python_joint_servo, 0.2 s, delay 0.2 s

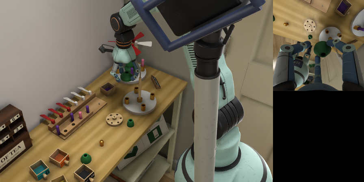R joints 16 13 110 3 49 82, 411 -116 999, 0 1 -100, -18 -98 -1, 53, tips 0 -32 145, 32 16 146, -32 15 146. Torso joints 271. Base. Camera -197 725 1815, 41 -63 -65, -83 -55 1
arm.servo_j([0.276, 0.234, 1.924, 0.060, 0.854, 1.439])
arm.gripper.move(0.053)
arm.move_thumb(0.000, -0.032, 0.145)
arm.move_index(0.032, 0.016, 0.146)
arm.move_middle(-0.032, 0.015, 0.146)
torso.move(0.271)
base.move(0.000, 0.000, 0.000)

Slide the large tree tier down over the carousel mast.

arm.servo_j([0.437, 0.242, 1.872, 0.077, 0.909, 1.335])
arm.gripper.move(0.038)
arm.move_index(0.026, 0.015, 0.145)
arm.move_middle(-0.026, 0.014, 0.145)
